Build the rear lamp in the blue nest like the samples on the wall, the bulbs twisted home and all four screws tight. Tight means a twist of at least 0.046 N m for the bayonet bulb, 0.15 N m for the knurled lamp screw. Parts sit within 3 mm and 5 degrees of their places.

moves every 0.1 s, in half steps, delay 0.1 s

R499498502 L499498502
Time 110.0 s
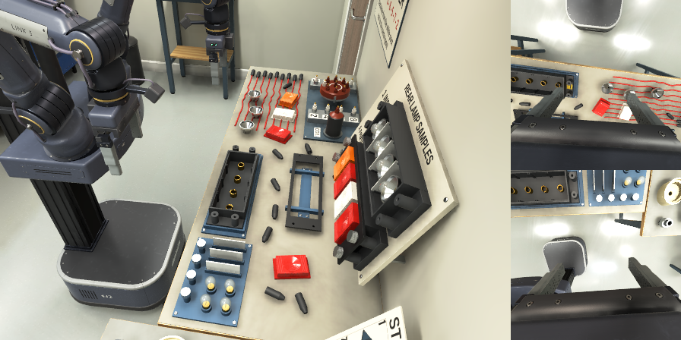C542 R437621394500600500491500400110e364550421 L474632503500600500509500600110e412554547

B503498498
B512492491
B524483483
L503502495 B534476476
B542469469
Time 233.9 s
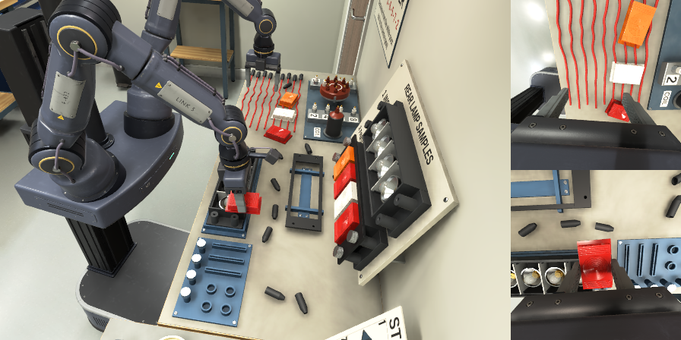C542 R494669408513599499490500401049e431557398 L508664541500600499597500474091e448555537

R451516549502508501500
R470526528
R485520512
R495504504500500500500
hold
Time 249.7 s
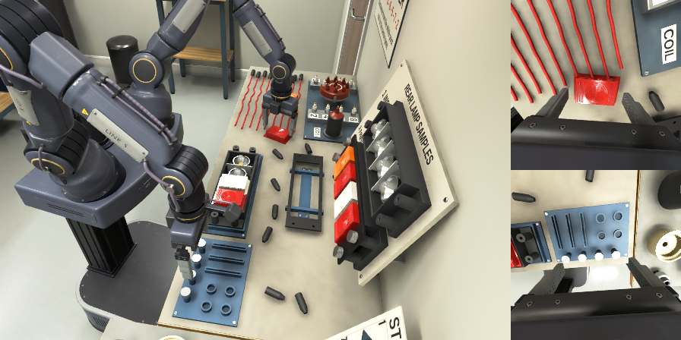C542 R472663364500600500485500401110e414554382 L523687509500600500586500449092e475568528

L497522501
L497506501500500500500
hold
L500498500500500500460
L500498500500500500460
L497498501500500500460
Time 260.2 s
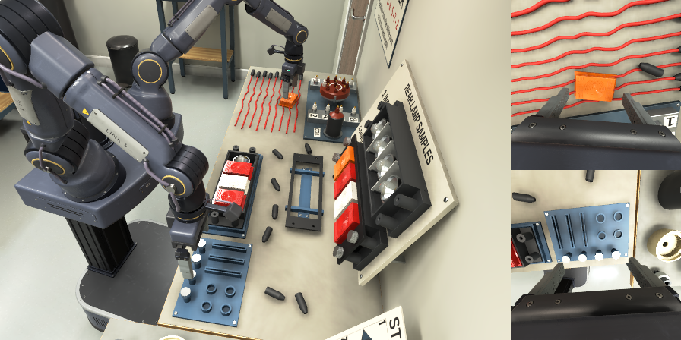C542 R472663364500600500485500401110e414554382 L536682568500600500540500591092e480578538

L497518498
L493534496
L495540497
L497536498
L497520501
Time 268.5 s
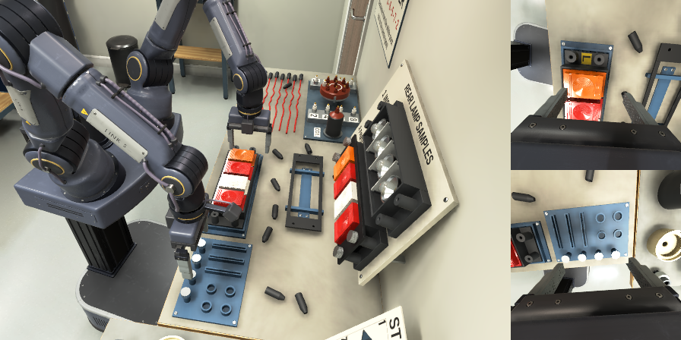C542 R472663364500600500485500401110e414554382 L501670460500600500599500485103e464557505

L598498476
L599502474
L598508476
L598516476
L589528478
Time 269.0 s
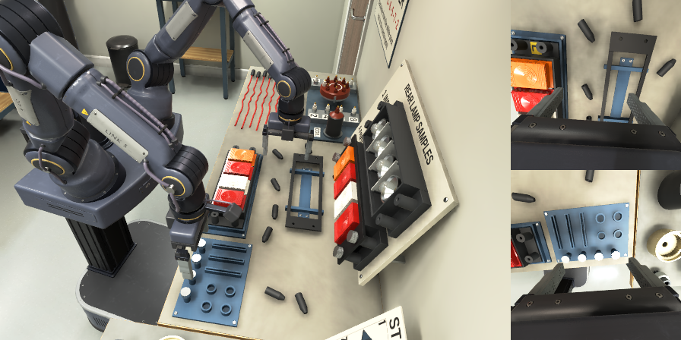C542 R472663364501600500485500401110e414554382 L528670453499600500599501485110e477567498

L569540483
L545546489
L525548495
L508534498
L502514501
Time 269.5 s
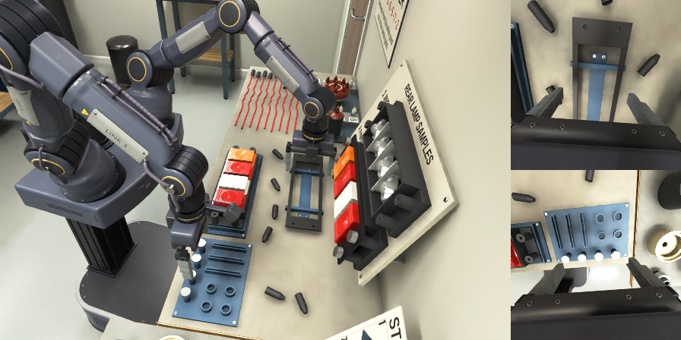C542 R472663364500600500485500401110e414554382 L542682450499600500599501485110e489582491

hold
hold
L497500501
L497512501
L497524501
L497530501
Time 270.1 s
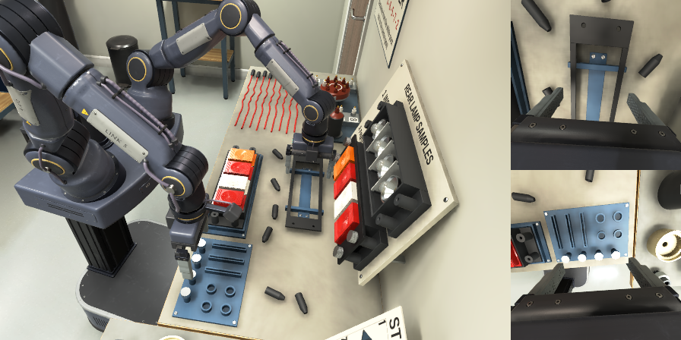C542 R472663364500600500485500401110e414554382 L542684450500600500599500485110e490584490

L497526501
L499514502
L499504502
hold
L497498501498500499460
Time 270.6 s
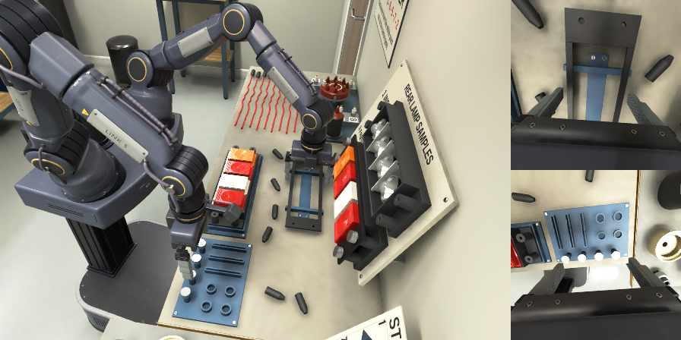C542 R472663364500600500485500401110e414554382 L542690450500600500599500485110e491587490

L497498501498500499460
L499498502500500500460
hold
L499498502500500500460
L497498501500500500490
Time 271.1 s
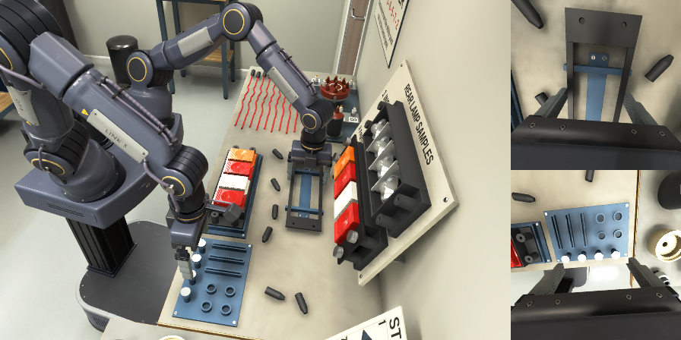C542 R472663364500600500485500401110e414554382 L542690449500600500599500485095e491587490

L497494501500500500490
L499474502500500500490
L497450501
L483432501
L464430500
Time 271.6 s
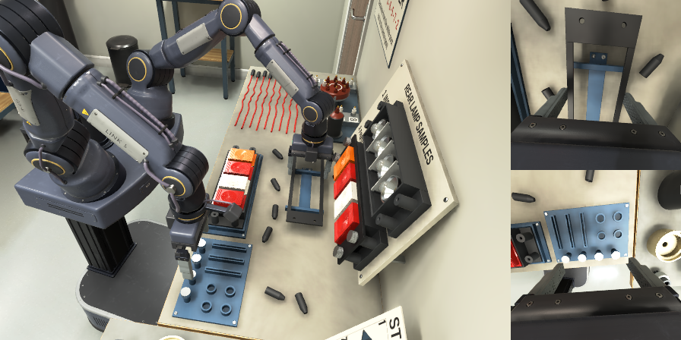C542 R472663364500600500485500401110e414554382 L542683449500600500599500485095e490584491

L438438499
L413454500
L401474501
L398488502
L393494501
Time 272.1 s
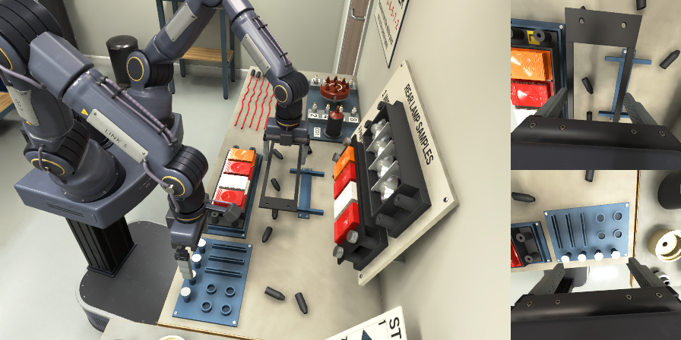C542 R472663364500600500485500401110e414554382 L521670449501600500599499485095e477568496

L396498501
L395500500
L402504500
L430516501
L456526502
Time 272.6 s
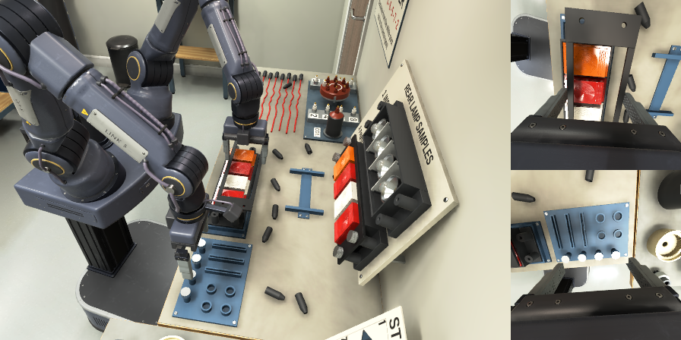C542 R472663364500600500485500401110e414554382 L494671449501600500599499486095e465558498

L480518501
hold
hold
hold
L501500503502500508500
L502502504503500517500
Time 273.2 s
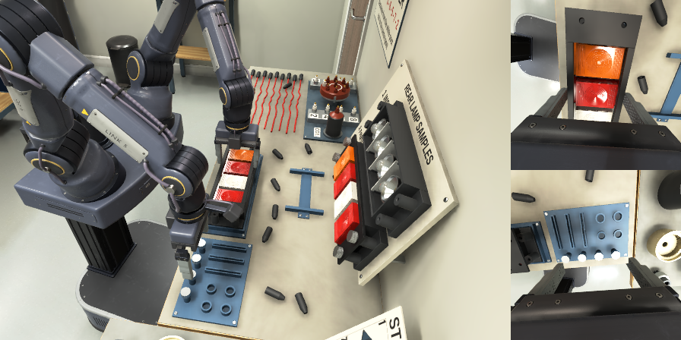C542 R472663364501600500485500401110e414554382 L490674449498600501599502485095e466559496

L505502503503500521500
L503504502500500514500
L501508503
L498508503
L496506502500500500500e499502490
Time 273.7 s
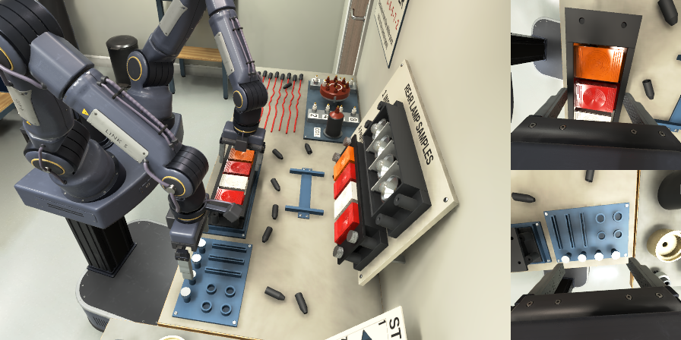C542 R472663364500600500485500401110e414554382 L491676450487599502598513485095e470562497

L492504502
L491504503499500494500
L493506503498500484500
L497506501497500479500
L500508500497500483500
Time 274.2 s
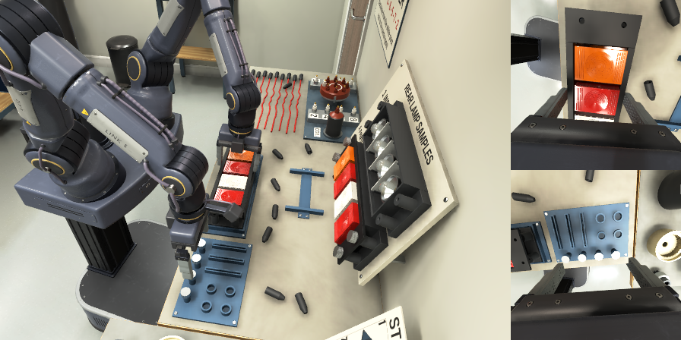C542 R472663364500600500485500401110e414554382 L490678450495600501599505486095e468561495

L500508500498500492500
L502510501
L500508500
L499506502
hold
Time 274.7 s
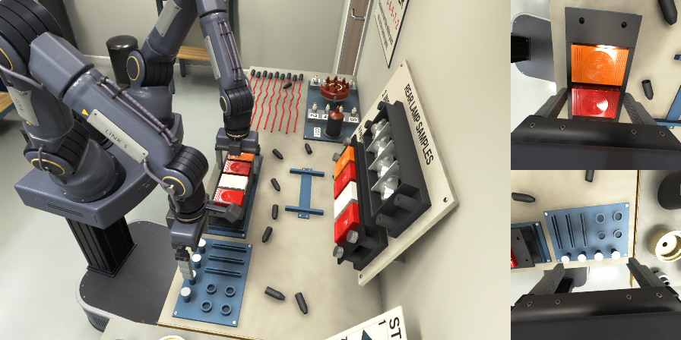C542 R472663364500600500485500401110e414554382 L490680450500600500599500485095e467560492

hold
L499498502
hold
hold
hold
L499500502500500500510
L499500502500500500509
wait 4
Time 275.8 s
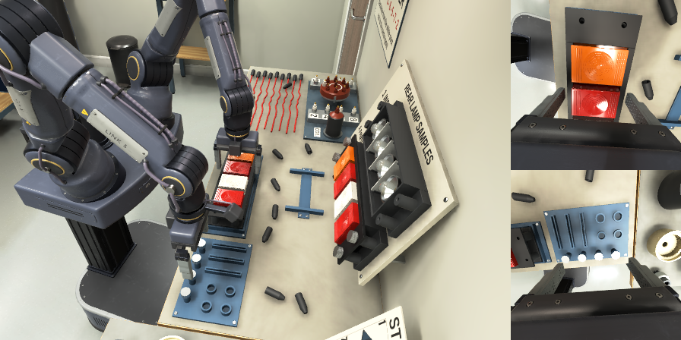C542 R472663364500600500485500401110e414554382 L490681450500600500599500485104e467560492

R498500506500500500460 L497492501
R497506519500500500460 L497470501
R494514537500500500460 L498448506
R494522556 L496434524
R493528568500500500460 L493430546
R492536569500500500460 L492440574
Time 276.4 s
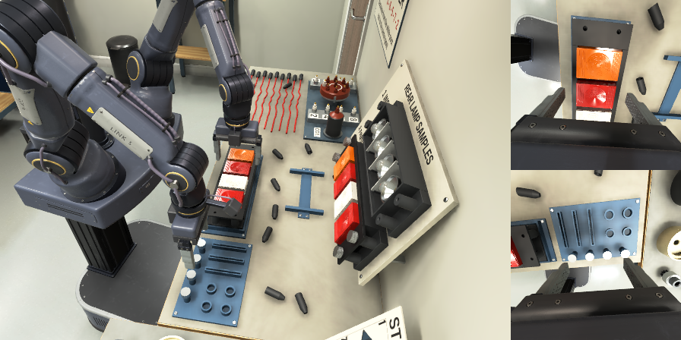C542 R471667371500600500485500401086e415554384 L490671452500600500599500485104e462556499

R493540560500500500462 L490458594
R494538542 L488474608
R496532521 L489486610
R497518508 L489494610
L488498612
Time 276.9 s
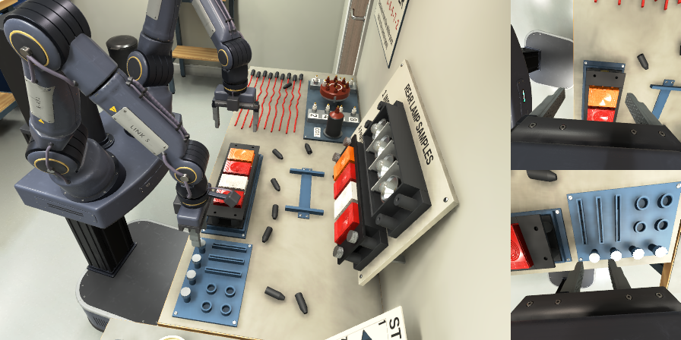C542 R470677385500600500485500401035e423556387 L488660477500600499599500485104e447551521

L487498609
L489498610
L489500610
L487500609
L489498610
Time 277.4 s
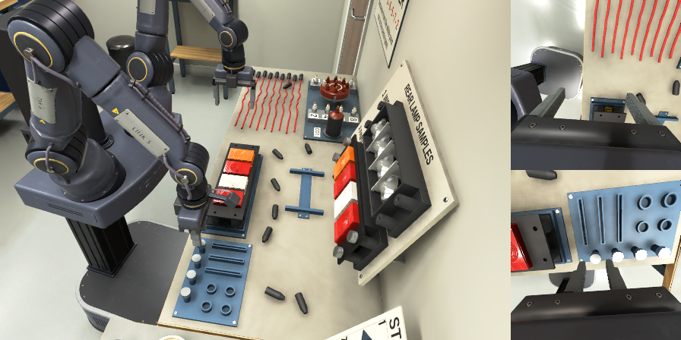C542 R470677385500600500485500401034e423556387 L485660508500600499599500485104e432550534

L488498612
L489498610
L489500610
L489500610
L491502600
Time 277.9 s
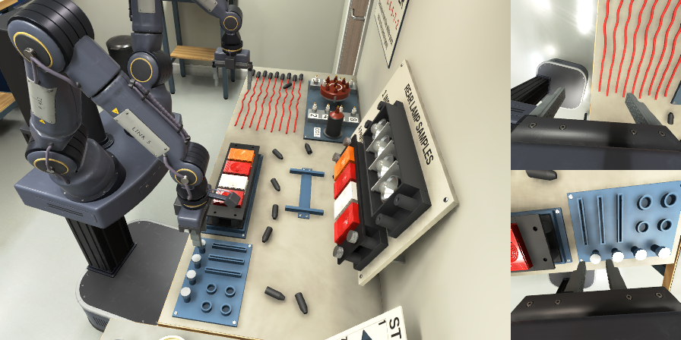C542 R470677385500600500485500401034e423556387 L482660541500600499599500485104e423550536

L494514578
L495524547
L497516522
hold
hold
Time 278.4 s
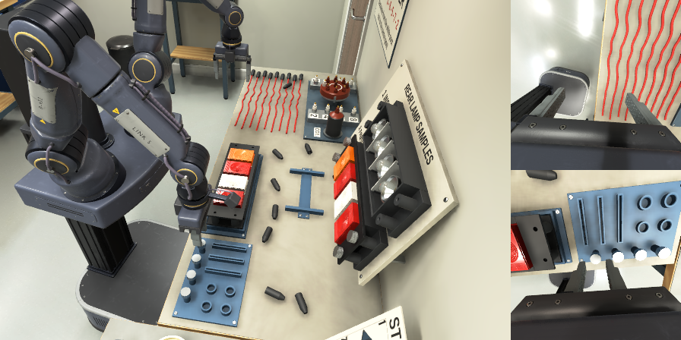C542 R470677385500600500485500401034e423556387 L481664556500600500599500485104e429550535

hold
hold
hold
L497500498
hold
hold
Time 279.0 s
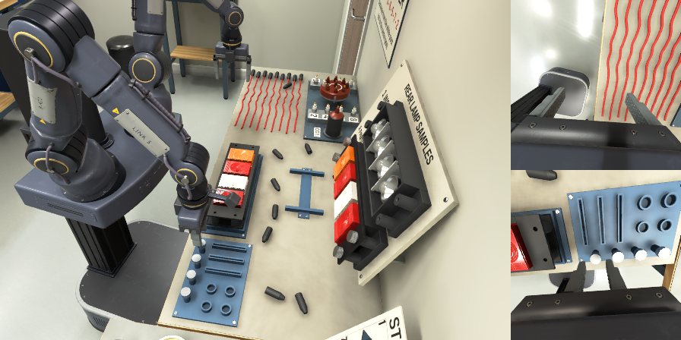C542 R470677385500600500485500401034e423556387 L481664556500600500599500485104e429550535

R498502499 L498498499
R500518500
R499534502
R497538501
R497534501
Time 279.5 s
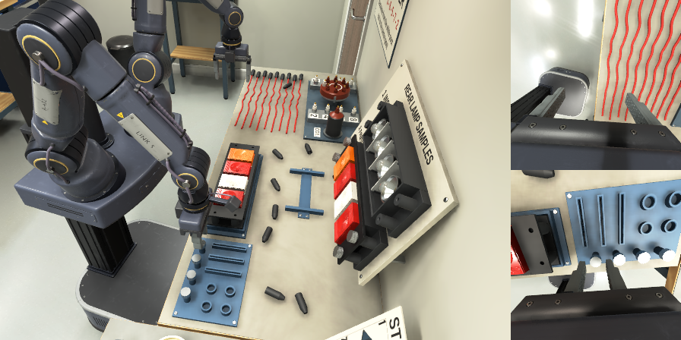C542 R470683385500600500485500401034e429559387 L481664556500600500599500485104e429550535

R497520501
hold
hold
R498498499500500500466
hold
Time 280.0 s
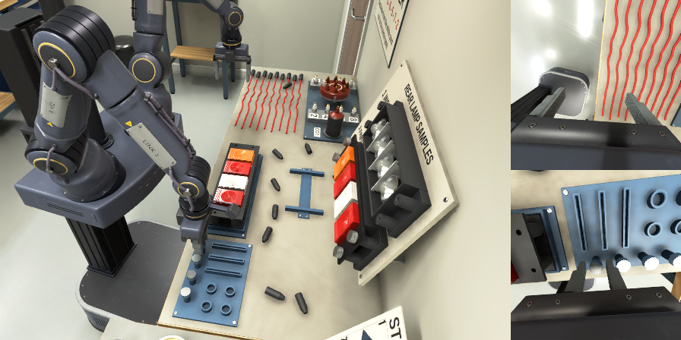C542 R470686385500600500485500401034e431560387 L481664556500600500599500485104e429550535

hold
hold
hold
hold
R497496501
R497474501
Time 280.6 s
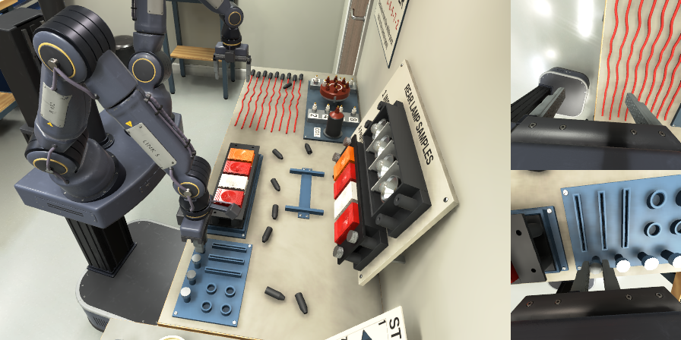C542 R470686385500600500485500401021e431560387 L481664556500600500599500485104e429550535

R497450501
R501432506
R505428518
R516442549500494500500
R526460577500490500500
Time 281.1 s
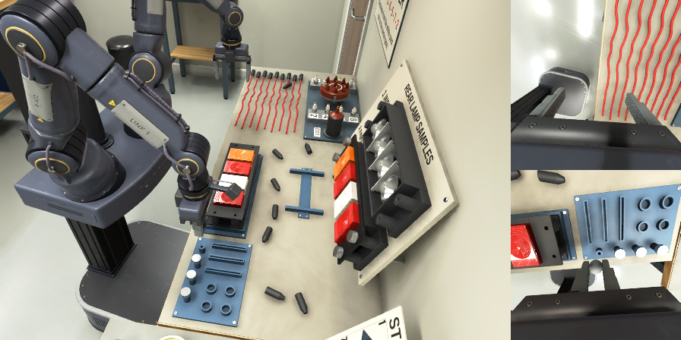C542 R471671388500600500486500401021e420554388 L481664556500600500599500485104e429550535

R530482592500488500500
R531494598500488500500
R531498598500490500500
R531498598500490500500
R532500600501490498500
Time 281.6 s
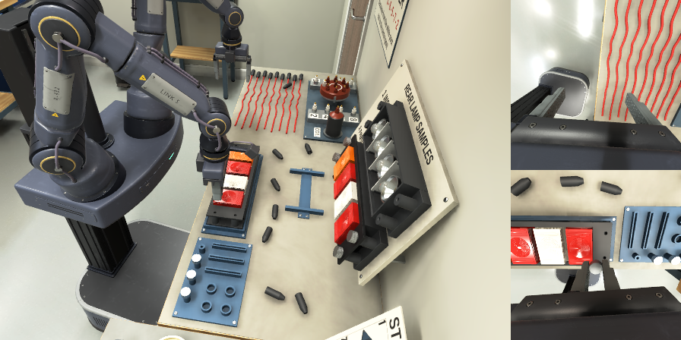C542 R481668417500600499497499400021e427555401 L481664556500600500599500485104e429550535

R531500598501490498500
R529498596500488500500
R531498598500488500500
R532500596501490498500
R532500596503490499500
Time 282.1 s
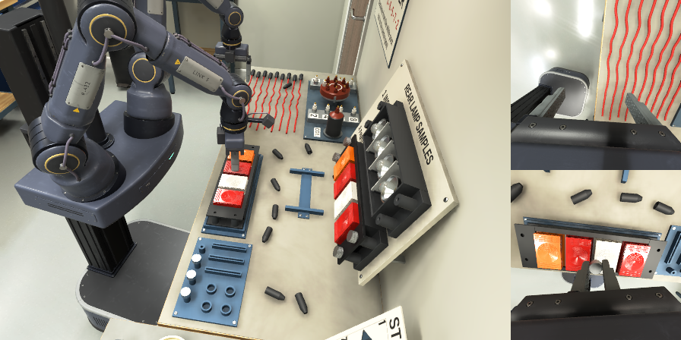C542 R491668444500600499508499400021e437560416 L481664556500600500599500485104e429550535

R531498598503488499500
R531498595501488498500
R530502592500490500500
R527508585500492500500
R518520563501492498500
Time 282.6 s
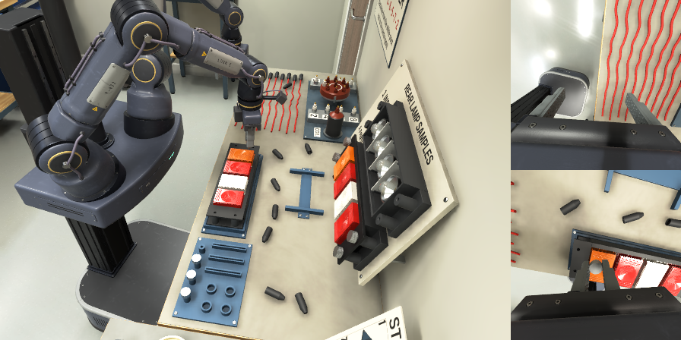C542 R499668468499600499517500401021e444567428 L481664556500600500599500485104e429550535

R510528535
R506520513
hold
hold
R497498498
hold
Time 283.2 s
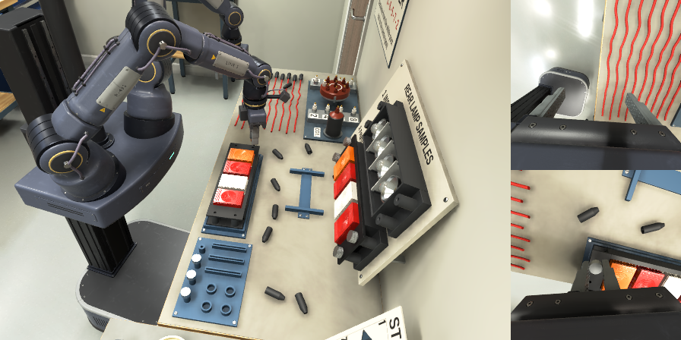C542 R501673475500600500520500402021e448573435 L481664556500600500599500485104e428550535

hold
R496500499
R492504497
R492506497
R494508498
R496510499
R497510498
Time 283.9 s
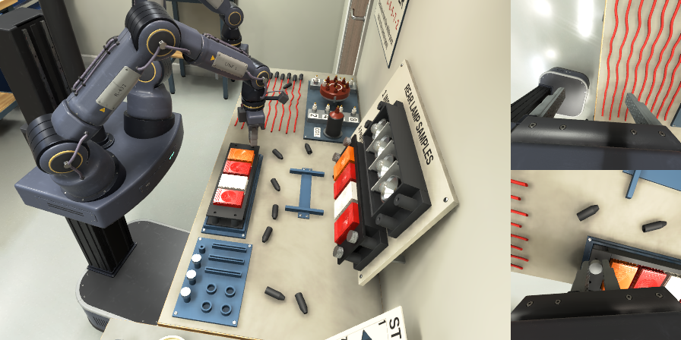C542 R500675475500600500520500402021e448573435 L481664556500600500599500485104e429550535

R498508499
R498508499
R498510499
R497514501
hold
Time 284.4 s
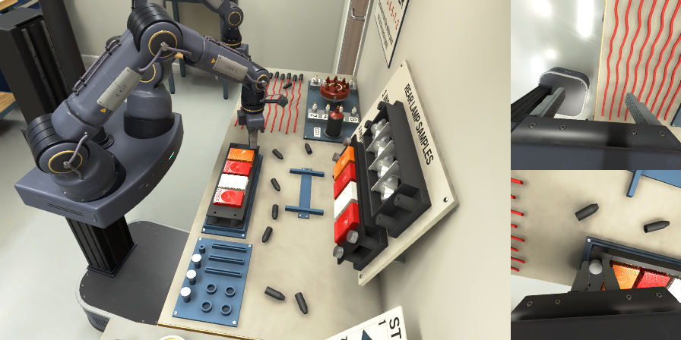C542 R500678475500600500520500402021e449575436 L481664556500600500599500485104e429550535

R498498499
hold
hold
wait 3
R497498501500500500510
hold
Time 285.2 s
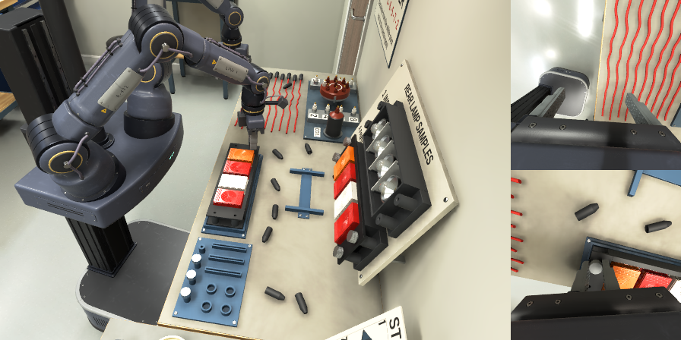C542 R500678475500600500520500402021e449574436 L481664556500600500599500485104e429550535

hold
hold
R498494499
R497472493
R492452483500500500503
